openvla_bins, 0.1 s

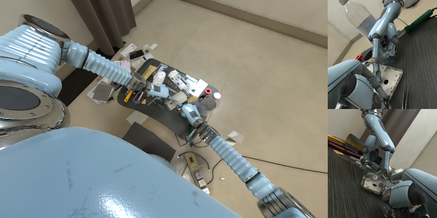R 103 15 696, -18 21 96, -35 -93 13, 0, tips 34 119 86, 32 167 127, 6 63 69, -9 58 62, -21 58 56. L -1 -55 703, -10 31 95, -99 -2 -10, 0, tips 17 -75 126, 17 -105 127, 7 -68 81, -9 -63 72, -21 -61 63. Camera 925, 0 -36 -93

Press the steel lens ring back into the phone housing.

128 128 128 128 128 128 0 128 128 128 128 128 128 128 128 128 128 128 128 128 128 128 128 129 128 128 128 128 1 128 128 128 128 129 128 128 128 128 128 128 128 128 128 128
